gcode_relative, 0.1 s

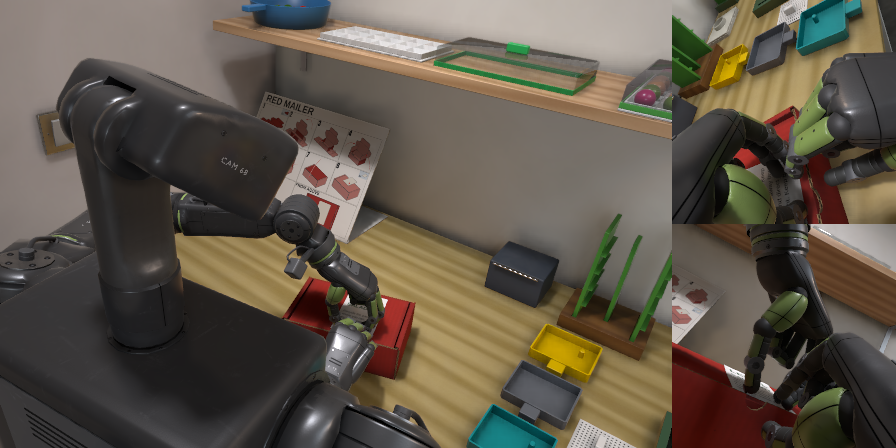R 424 -16 74, 84 13 -53, 54 -7 84, 11, tips 15 28 124, 16 66 125, 7 43 74, -10 41 66, -21 39 60. L 450 -6 85, 1 0 -100, -35 94 -1, 28, tips 15 -25 124, 24 -68 125, 6 -68 125, -10 -40 66, -21 -39 59. Base. Camera -228 -303 715, 77 39 -50, 48 -88 6

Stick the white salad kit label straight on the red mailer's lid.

T1 G91 G1 X-1.6 Y-0.5 Z0.6 A0.0 B0.0 C0.0 S28.5
T1 M100 (thumb) 0.1 -11.0 0.0
T1 M100 (index) 0.0 11.2 0.1
T2 G91 G1 X0.5 Y-0.2 Z2.9 A0.0 B0.0 C0.0 S53.8
T2 M100 (thumb) 0.2 12.0 -0.5
T2 M100 (index) -0.1 -12.1 0.0
T2 M100 (middle) 0.1 -11.9 -0.5
